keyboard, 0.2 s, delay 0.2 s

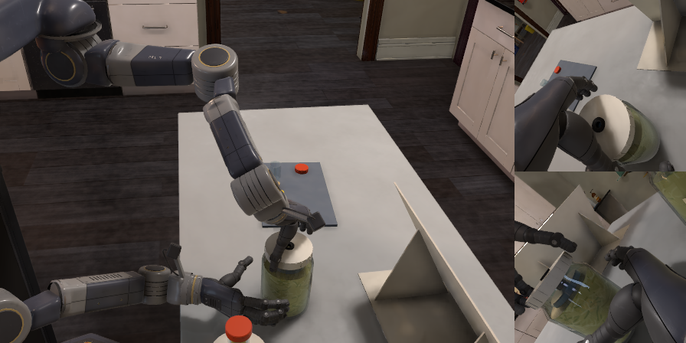R 38 765 716, 86 3 50, 50 0 -86, 96, tips 15 -24 116, 21 118 117, 4 118 118, -13 119 114, -28 115 94. L 85 692 739, 0 100 0, -56 0 -83, 96, tips 15 21 119, 21 -113 120, 4 -114 121, -13 -115 117, -29 -111 97. Base. Camera 856, 1 57 82, 100 -2 0

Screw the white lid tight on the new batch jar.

L> f1 w1 q12 thumb 0 -3 2 index 0 3 2 middle 0 3 2 ring 0 3 1 little 0 3 3
